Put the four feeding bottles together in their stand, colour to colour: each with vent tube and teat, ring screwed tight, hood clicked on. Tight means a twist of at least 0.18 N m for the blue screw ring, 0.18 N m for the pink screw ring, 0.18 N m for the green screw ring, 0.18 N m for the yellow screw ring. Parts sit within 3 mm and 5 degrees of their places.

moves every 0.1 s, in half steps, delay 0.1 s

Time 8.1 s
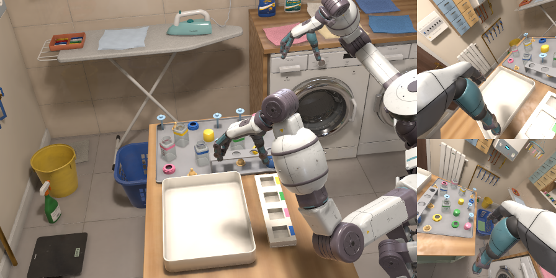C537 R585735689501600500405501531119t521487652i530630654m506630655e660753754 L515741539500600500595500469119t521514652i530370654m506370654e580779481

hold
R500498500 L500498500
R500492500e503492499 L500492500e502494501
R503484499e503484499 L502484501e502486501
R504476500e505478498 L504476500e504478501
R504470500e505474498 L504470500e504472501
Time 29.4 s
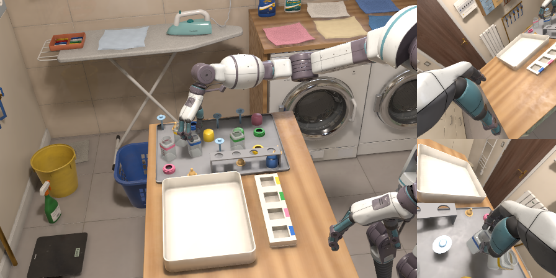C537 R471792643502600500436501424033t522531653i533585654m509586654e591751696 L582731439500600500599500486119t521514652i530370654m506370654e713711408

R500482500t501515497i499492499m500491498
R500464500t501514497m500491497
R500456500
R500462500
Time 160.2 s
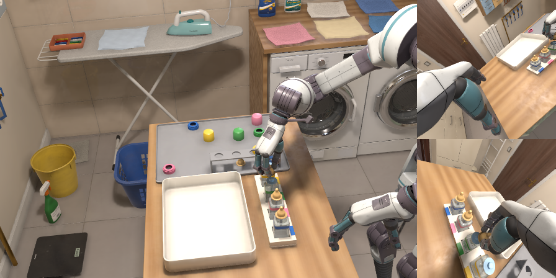C537 R541779565503600503427504432018t522538653i534576655m510577655e597770679 L582731439500600500599500486119t521514652i530370654m506370654e713711408

hold
hold
hold
hold
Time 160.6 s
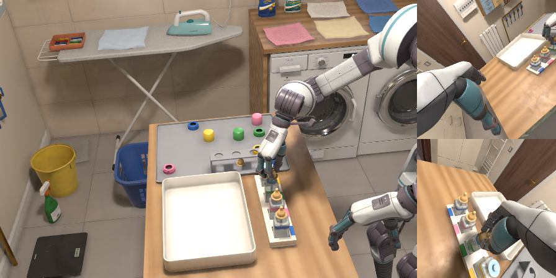C537 R543780564504600503427504432018t522538653i534576655m510577655e597771678 L582730439500600500599500486119t521514652i530370654m506370654e713711408

hold
R498510499499500502500
R498518499499500504500
R500522500499500504500
R500520500
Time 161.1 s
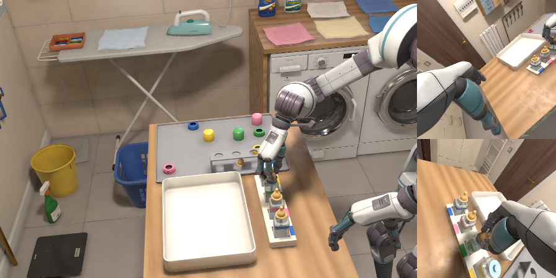C537 R543782564502600502427503432018t522538653i534576655m510577655e599772678 L582731439500600500599500486119t521514652i530370654m506370654e713711408

R500514500
hold
hold
Rt500503499m500499500
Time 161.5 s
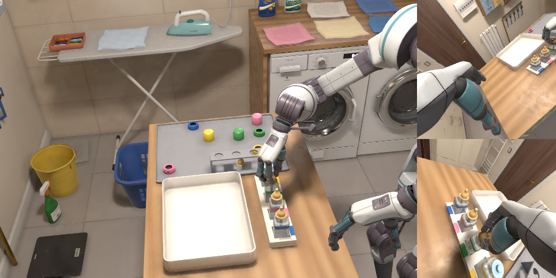C537 R543785564501600502427502432018t522538653i534576655m510577655e600773679 L582731439500600500599500486119t521514652i530370654m506370654e713711408

Rt500501500i500499500
Rt500499500i500501500m500501500
hold
Rt500499500i500502500m500501500
Rt500499500m500501500
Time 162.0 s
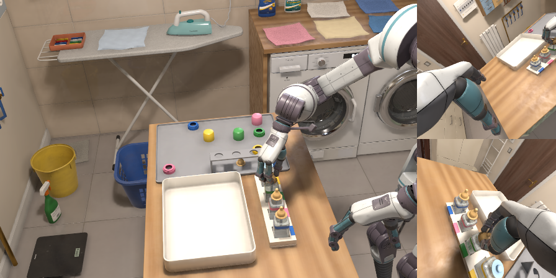C537 R543785564501600502427502432021t522536654i534577655m510578655e600773679 L582731439500600500599500486119t521514652i530370654m506370654e713711408

Rt500497500i500503500m500504500
Rt500494500i500507500m500507500
Rt500493500i500508500m500508500
Rt500495500
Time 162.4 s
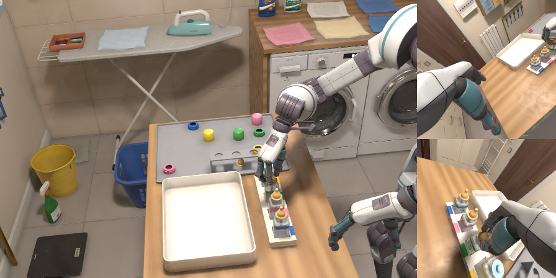C537 R543785564501600502427502432030t521532654i534582655m510583655e600773679 L582731439500600500599500486119t521514652i530370654m506370654e713711408

hold
hold
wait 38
R500496500t500501500m499499500
R500480500t500498500i499503500m499502500
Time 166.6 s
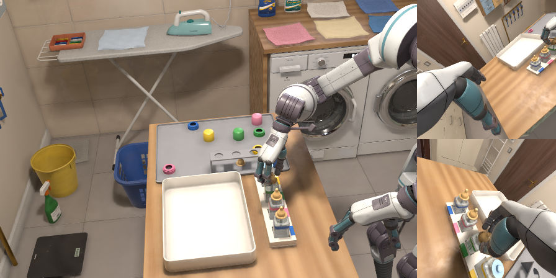C537 R543785564501600502427502432037t521529654i534587655m510587655e600773679 L582731439500600500599500486119t521514652i530370654m506370654e713711408

R500458500
R500440500
R500432500
R500438500
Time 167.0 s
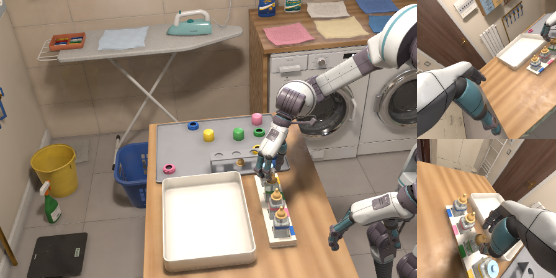C537 R543777564501600502427502432041t521527654i533589655m509589655e597771678 L582730439500600500599500486119t521514652i530370654m506370654e713711408

R500454500
R500476500
hold
hold
